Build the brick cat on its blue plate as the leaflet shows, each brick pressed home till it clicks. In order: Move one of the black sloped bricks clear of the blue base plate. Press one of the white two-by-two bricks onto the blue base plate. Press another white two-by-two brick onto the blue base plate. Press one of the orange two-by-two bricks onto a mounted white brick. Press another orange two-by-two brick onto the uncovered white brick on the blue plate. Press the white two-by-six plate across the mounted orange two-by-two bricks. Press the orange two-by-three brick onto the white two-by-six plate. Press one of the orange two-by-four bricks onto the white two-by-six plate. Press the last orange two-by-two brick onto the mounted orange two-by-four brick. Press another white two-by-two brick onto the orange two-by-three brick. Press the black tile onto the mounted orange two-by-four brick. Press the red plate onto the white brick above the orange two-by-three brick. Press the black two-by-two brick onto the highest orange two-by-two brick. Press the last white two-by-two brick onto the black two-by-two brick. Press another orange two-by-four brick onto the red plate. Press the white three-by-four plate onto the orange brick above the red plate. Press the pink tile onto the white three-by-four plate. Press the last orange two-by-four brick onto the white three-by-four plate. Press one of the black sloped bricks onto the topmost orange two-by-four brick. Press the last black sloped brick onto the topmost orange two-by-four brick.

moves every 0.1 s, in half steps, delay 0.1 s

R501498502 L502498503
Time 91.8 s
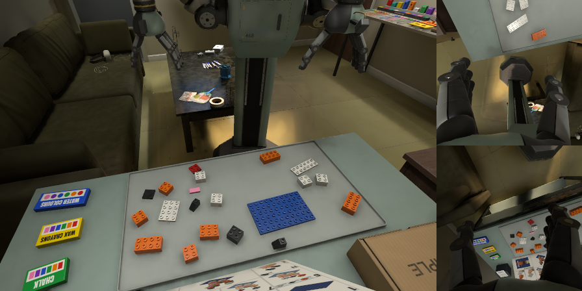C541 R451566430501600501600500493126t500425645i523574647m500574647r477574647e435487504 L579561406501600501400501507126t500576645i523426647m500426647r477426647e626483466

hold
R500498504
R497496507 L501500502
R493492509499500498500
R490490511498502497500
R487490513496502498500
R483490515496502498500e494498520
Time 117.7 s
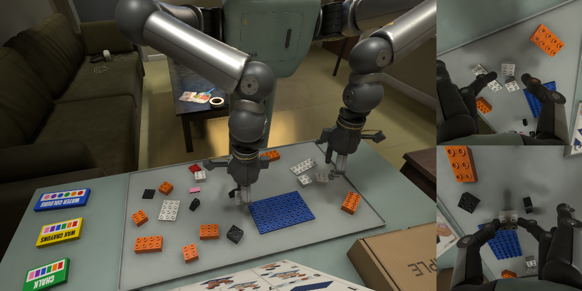C541 R517624343499600503489497599026t500476644i523585642m500521646r477585643e464525384 L580620365501600503482503402043t500531645i523398629m500470647r477401632e639517397

R571514483500480500500
R542514489499488498500i500496502
R519512496499494498500
hold
hold
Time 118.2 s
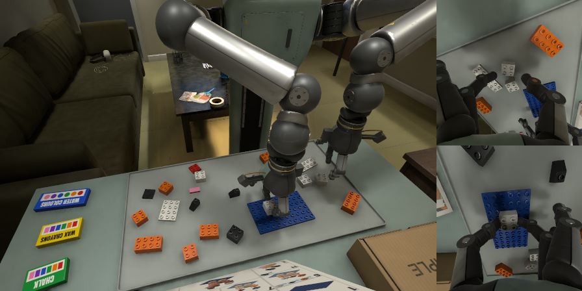C541 R534628338499600503473497596026t500476644i523580644m500520646r477584643e482528381 L581620365500600503482503402043t500531645i523398629m500470647r477401632e639517397

R498498501
hold
Rt500513496m500480492r500505497
Rt500521492i500501499m500468485r500506496
Rt500526489i500500499m500462479r500505497
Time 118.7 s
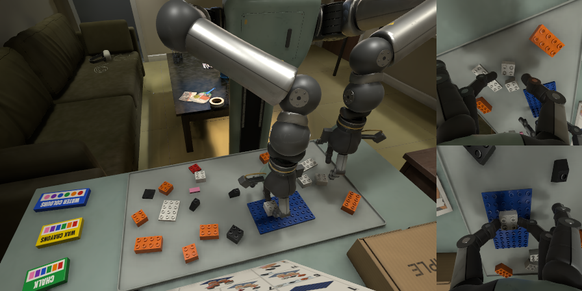C541 R534628337499600503473497596026t500477644i523579645m500520646r477586642e482528381 L581620365500600503482503402043t500531645i523398629m500470647r477401632e639517397

Rm500461479
Ri500499500r500502499
Ri500499501
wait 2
R498502504498500501500
R497508502
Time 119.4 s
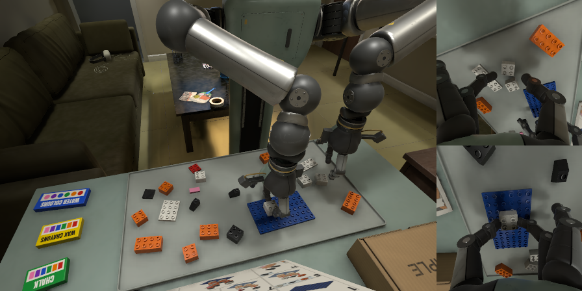C541 R534628337499600503473497596025t500477644i523578645m500520646r477589640e482528381 L581620365500600503482503402043t500531645i523398629m500470647r477401632e639517397

R497510502
R499508503
R499506503
R499506503
R498506501
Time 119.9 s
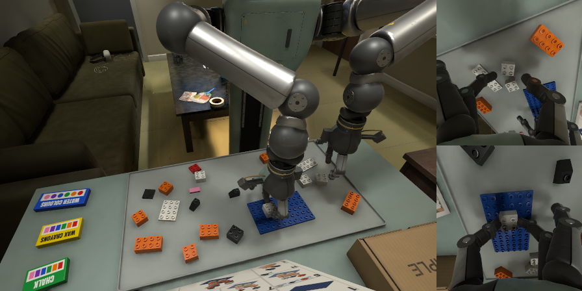C541 R534630338499600502473497596025t500477644i523578645m500520646r477589640e482530381 L581620365500600503482503402043t500531645i523398629m500470647r477401632e639517397

R498506501
R499508503
R499512503
R499514503
R499516503
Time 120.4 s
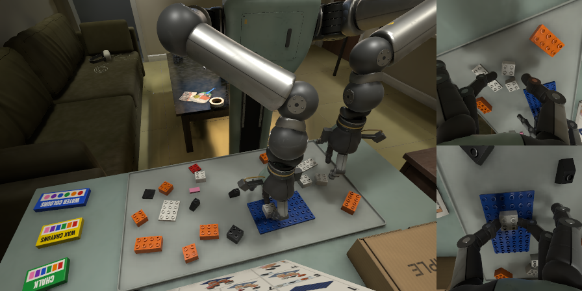C541 R534631337499600502473498596025t500478644i523578645m500520646r477589640e482530380 L581620365500600503482503402043t500531645i523398629m500470647r477401632e639517397

hold
hold
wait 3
R499506503t500513496m500479492 L497504502
R498502501t500499500m500499500 L493512504
R498500501m500500501 L490524506
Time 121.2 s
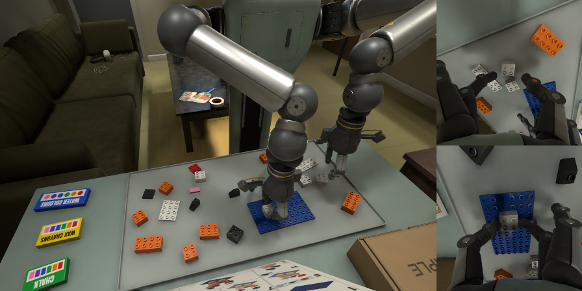C541 R534632337499600502473498596025t500478644i523578645m500520646r477589640e482531380 L580620365500600503482503402043t500531645i523398629m500470647r477401632e639518396

R500498500t500499500m500499500 L489532509
R500496500t500499500m500499500 L491536508
R499494503t500499500m500499499 L494538506t500499500m500502500r500496497
R499486503t500495500i500502499m500504499r500501499 L498528504t500496500m500505500
R499474503t500492500i500513493m500508499r500507495 L499518503m500505500
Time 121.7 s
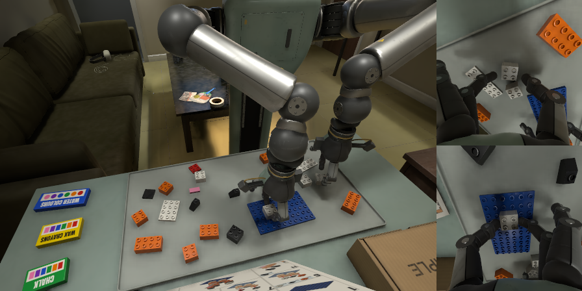C541 R534632337499600502473497596030t500475644i523578645m500523647r477589640e482530380 L578629366500600503482503402043t500531645i523398629m500471647r477401632e637523393

R499470503i500516491r500508494 L499508503497502499500t500496500m500505500
R499472503t500496500i500516490m500504500r500508493 L499502503t500496500m500505500
R499482503t500499501i500513491r500505496 L498498501500500500500t500496500m500505500
Ri500509493 Lt500496500m500505500
Ri500506495 Lt500496500m500506500
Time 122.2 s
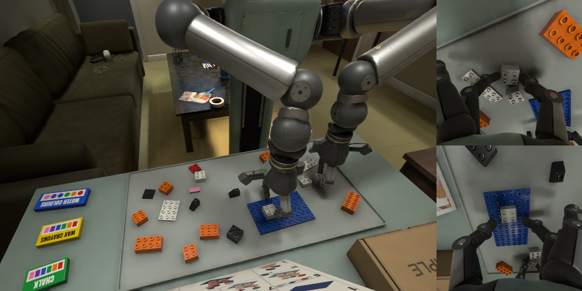C541 R534625337499600502473498596043t500468644i523594636m500530646r477595635e481527381 L578632366501600502481502402032t500526645i523398629m500477647r477398629e636525393

Ri500503497r500504496 Lt500497499i500501501m500506498r500501501
Ri500502498r500504496 Lt500494498i500505504m500512495r500504503
Lt500490497i500506505m500517493r500506505
Li500506505r500506505
Lt500489497i500506505m500515495r500506505
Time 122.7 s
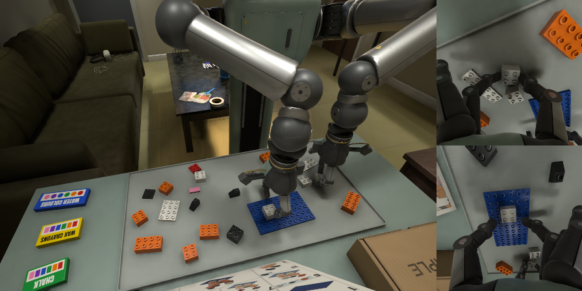C541 R534625337499600502473498596043t500469645i523602630m500530646r477598633e481527381 L578632366501600502481502402027t500525645i523401632m500480646r477401632e636525393

R497498502 L499496503i500506505r500506505
R482498501500498500500 L498484501i500507505r500507505
R465498500500496500500 L491470496500496500500i500506504r500506504
R437498500500492500500 L470460478500486500500e471480494
R413498499500486500500 L447458459500478500500i500504502r500504502e444482485
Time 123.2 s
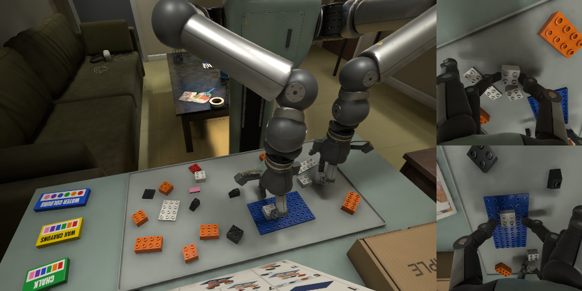C541 R532625337498600502472497596043t500469645i523602630m500530646r477598633e478527381 L578630366500600502482502402027t500524645i523409639m500480646r477409638e636523393

R398498498500484500500 L426472442500468500500i500504502r500504502
R391498498501484502500e434486519 L414492430500462500500i500504502r500505503
R389498497503484501500e433488521 L410508428500460500500i500505502r500505503
R391496498502484499500e436492522 L419514435499464498500
R392496499500484500500e442494523 L444512454497474499500i500505502r500502501
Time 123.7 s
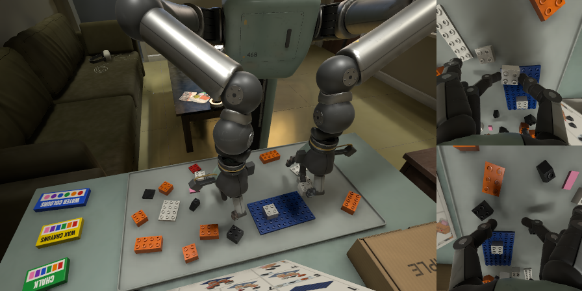C541 R506625336498600502459497591043t500469645i523602629m500530646r477598633e459523386 L560624351500600503509503400027t500524645i523415642m500480646r477415642e614524387

R392496499501484502500e447496525 L467508473498484501500i500504502
R397496499501484502500e450510521 L489504490
R396496497501484502500e450516521 L499500498498498501500
R392498499501484502500
R391498498501484502500 Lr500501500
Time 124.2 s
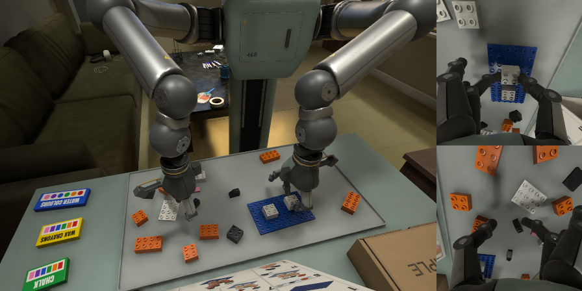C541 R473625335498600503445496583043t500469645i523602629m500530646r477598633e442523394 L548627342500600503527503404027t500524645i523422645m500480646r477418644e603528385

R398498498501484502500
R408496499501486502500e472518515
R434496500500490500500 Lr500503501
R458498500500494500500
R482498501
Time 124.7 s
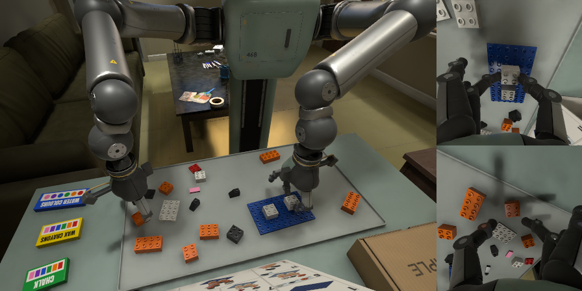C541 R447625334497600504434495575043t500469645i523602629m500530646r477598633e432526400 L548627342500600503527503404027t500524645i523422645m500480646r477420644e603528385

hold
hold
R501496502
hold
hold
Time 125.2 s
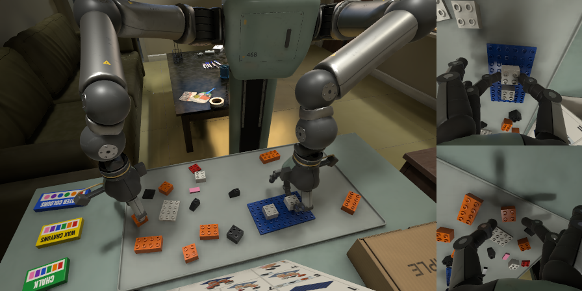C541 R444625334497600504433495574043t500469645i523602629m500530646r477598633e432526400 L548627342500600503527503404027t500524645i523422645m500480646r477422645e603528385

R504496502 L504498502
hold
L504498502
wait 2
Lt500486495i500499499m500519493r500499500
Lt500478491i500497499m500531485r500498499
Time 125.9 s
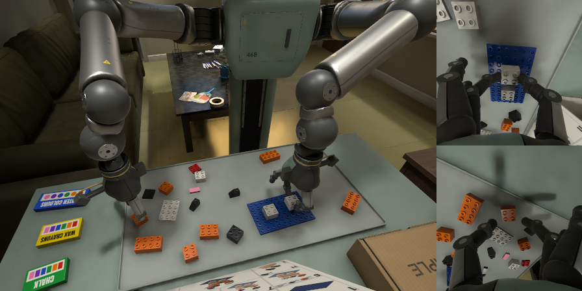C541 R444625334497600504433495574043t500469645i523602629m500530646r477598633e432526400 L549627342500600503527502404027t500524645i523422645m500480646r477422645e603528385

Lt500473488i500498499m500537480
Li500499500m500538479r500501500
Li500502501
hold
hold
L502504503
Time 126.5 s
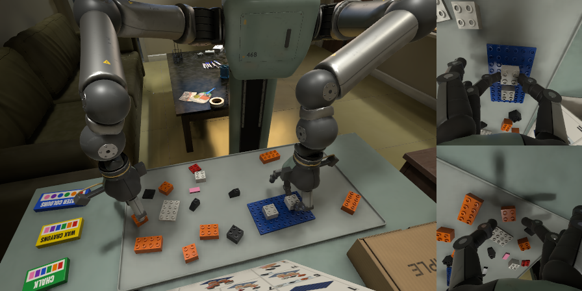C541 R444625334497600504433495574043t500469645i523602629m500530646r477598633e432526400 L549627342500600503527502404025t500523644i523421645m500480646r477422645e603528385

L503510505497498499500
L502512503
L501510502
L503508501
L502506503
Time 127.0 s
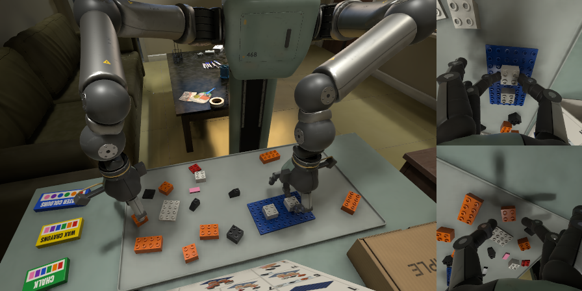C541 R444625334497600504433495574043t500469645i523602629m500530646r477598633e432526400 L549629342500600501527501404025t500523644i523421645m500480646r477422645e604529384

L502506503
L502506503
L502508503
L502510503
L502512503
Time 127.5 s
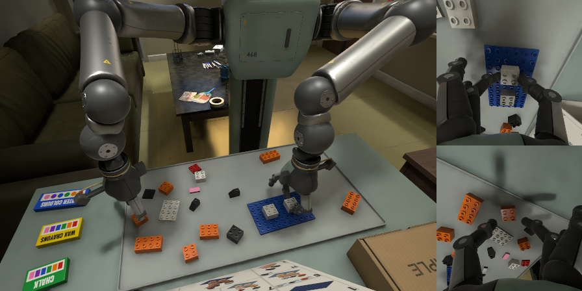C541 R444624334497600504433495574043t500469645i523602629m500530646r477598633e432526400 L549630342500600501527501404025t500523644i523421645m500480646r477422645e603530384

L503514505
L503512505
hold
hold
R504506502 L502506503t500487495m500521492
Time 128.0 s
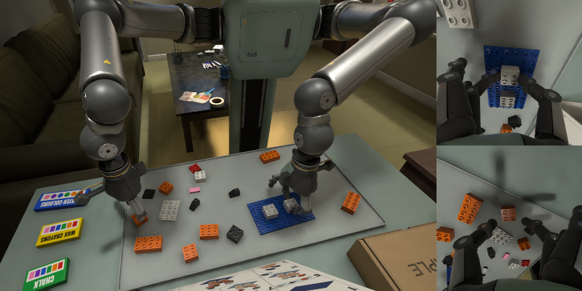C541 R444625334497600504433495574043t500469645i523602629m500530646r477598633e432526400 L549631342500600501528501404025t500522644i523421645m500480646r477422645e604531384

R505516504 L504502502t500501500m500501500
R505528504 L504500502m500500501
R505534504499500503500t500502500m500499501 L503498501m500499500
R504530502t500506500m500496501 Lt500501500
R504520502500500500500m500495500 L504496502m500500499
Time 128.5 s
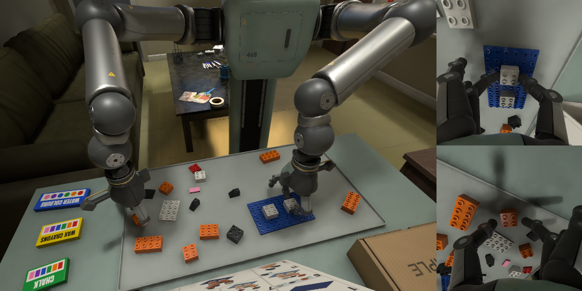C541 R445632335496600504433494574042t500469645i523602629m500529647r477598633e432529399 L549631342500600502527501404029t500524644i523421645m500477647r477422645e603531384

Rt500506500m500494500 L502484503t500505500i500498499m500497499r500498499
R502500503t500506500m500494500 L501474502t500508501i500488493m500493500r500488494
Rt500506500m500495500 L501470502i500484491r500483491
Rt500506500m500494500 L502472503t500504501i500484490
R501498502t500503499m500495498 L502482503t500501500i500487491m500499500r500487491
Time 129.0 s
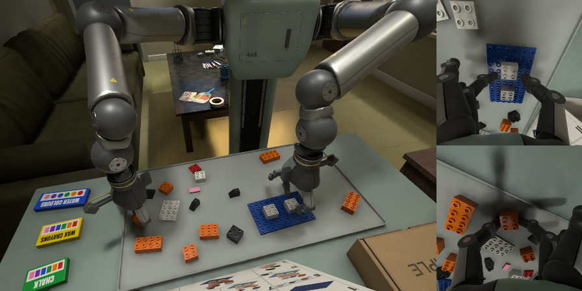C541 R445634335496600504433495574029t500477645i523602629m500523647r477598633e432530399 L549626342500600501527501404042t500531645i523409639m500471646r477409638e604528385

Rt500506497i500496503m500489496r500502498 Li500491493
Rt500510496i500494505m500483494r500499501 L501498502i500494495r500494495
Rt500511496i500494505m500483494r500496503 Li500497497r500496496
Ri500494505r500495504
Ri500494505r500494504 Li500497498r500498498
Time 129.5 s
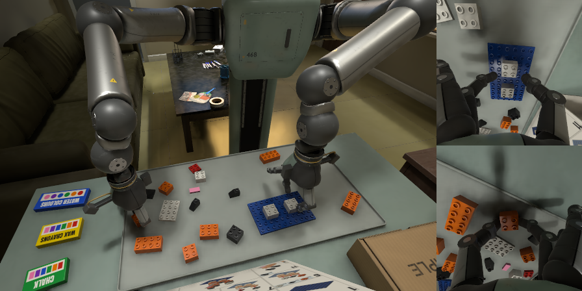C541 R445634335496600504433494574026t500477645i523597634m500521646r477595636e432530399 L549625342500600501527501404043t500531644i523400631m500471646r477400631e604527385

Ri500493505r500494504 Lm500499500r500496496
Ri500493504 Lt500506503m500493502r500496496
Ri500493504r500495503 Lt500521505m500479504
Ri500493504r500495503 Lt500536503m500465502r500497498
Ri500493504 Lt500536499m500465499
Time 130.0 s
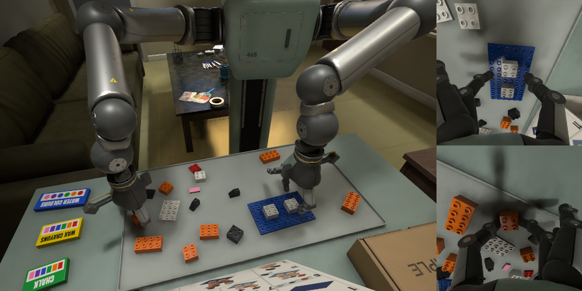C541 R445634335496600504433495574026t500477645i523587640m500522646r477587641e432530399 L549625342500600501527501404065t500541648i523397629m500458650r477401632e604527385

Ri500493504r500496502 Lt500529495m500474496r500496497
Lt500516496i500500501r500498498
Lt500509497
Rr500497501
R502496503 L503498505t500500499m500501500r500499499
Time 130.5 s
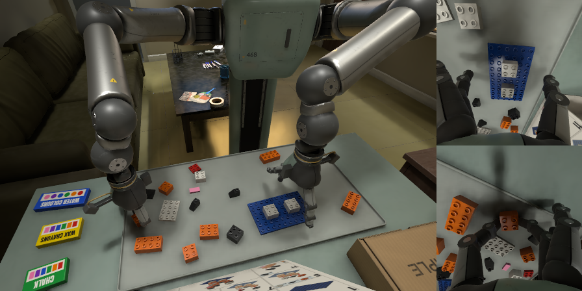C541 R445634335496600504433495574026t500477645i523579645m500522646r477582643e432530399 L549625342500600501527501404126t500574645i523397629m500427647r477399631e604527385

R507486503 L508498516500498500500t500496500m500505500
R515476502500496500500r500497501 L516500530500496500500t500492500m500509500
R544470504500484500500 L527500553500492500500t500490500m500510500
R573470505500474500500 L536502572498488501500t500489500m500511500
R599476506499466503500 L544502585498484501500t500491500m500511500e573494512
